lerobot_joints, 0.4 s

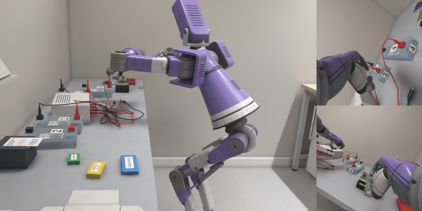R joints 89 61 -41 79 125 -60 -40, 600 -263 152, 11 55 -83, 66 58 48, 10, tips 17 29 107, 18 65 108, 7 44 74, -10 40 66. L joints 128 38 -93 120 30 -102 72, 581 152 157, 33 44 -84, -93 0 -37, 10, tips 17 -29 106, 17 -65 108, 6 -44 74, -10 -40 66. Torso joints 314. Base. Camera -608 1590 518, 49 -83 -27, -85 -52 4
{"right_j1.pos": 88.8, "right_j2.pos": 60.6, "right_j3.pos": -40.6, "right_j4.pos": 78.7, "right_j5.pos": 124.7, "right_j6.pos": -60.4, "right_j7.pos": -40.1, "right_grip.pos": 10, "right_thumb_x.pos": 17.4, "right_thumb_y.pos": 29.3, "right_thumb_z.pos": 106.7, "right_index_x.pos": 17.6, "right_index_y.pos": 64.6, "right_index_z.pos": 107.7, "right_middle_x.pos": 6.6, "right_middle_y.pos": 43.7, "right_middle_z.pos": 74.0, "right_ring_x.pos": -10.3, "right_ring_y.pos": 40.2, "right_ring_z.pos": 65.8, "left_j1.pos": 128.1, "left_j2.pos": 38.0, "left_j3.pos": -93.5, "left_j4.pos": 120.3, "left_j5.pos": 30.3, "left_j6.pos": -102.3, "left_j7.pos": 72.0, "left_grip.pos": 11, "left_thumb_x.pos": 17.3, "left_thumb_y.pos": -28.9, "left_thumb_z.pos": 106.3, "left_index_x.pos": 17.5, "left_index_y.pos": -65.1, "left_index_z.pos": 107.7, "left_middle_x.pos": 6.4, "left_middle_y.pos": -43.8, "left_middle_z.pos": 73.6, "left_ring_x.pos": -9.9, "left_ring_y.pos": -40.3, "left_ring_z.pos": 65.7, "t1.pos": 314.3, "forward.pos": 0.0, "left.pos": 0.0, "turn_left.pos": 0.0}

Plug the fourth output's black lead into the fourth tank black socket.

{"right_j1.pos": 88.8, "right_j2.pos": 60.6, "right_j3.pos": -40.6, "right_j4.pos": 78.7, "right_j5.pos": 124.7, "right_j6.pos": -60.4, "right_j7.pos": -40.1, "right_grip.pos": 10, "right_thumb_x.pos": 16.9, "right_thumb_y.pos": 28.8, "right_thumb_z.pos": 106.5, "right_index_x.pos": 17.6, "right_index_y.pos": 64.4, "right_index_z.pos": 107.7, "right_middle_x.pos": 6.6, "right_middle_y.pos": 43.9, "right_middle_z.pos": 73.6, "right_ring_x.pos": -10.3, "right_ring_y.pos": 40.2, "right_ring_z.pos": 65.9, "left_j1.pos": 123.7, "left_j2.pos": 37.6, "left_j3.pos": -88.4, "left_j4.pos": 125.3, "left_j5.pos": 34.3, "left_j6.pos": -110.6, "left_j7.pos": 90.0, "left_grip.pos": 11, "left_thumb_x.pos": 17.2, "left_thumb_y.pos": -28.9, "left_thumb_z.pos": 106.3, "left_index_x.pos": 17.6, "left_index_y.pos": -65.0, "left_index_z.pos": 107.7, "left_middle_x.pos": 6.4, "left_middle_y.pos": -43.6, "left_middle_z.pos": 73.5, "left_ring_x.pos": -9.9, "left_ring_y.pos": -40.3, "left_ring_z.pos": 65.5, "t1.pos": 314.1, "forward.pos": 0.0, "left.pos": 0.0, "turn_left.pos": 0.0}
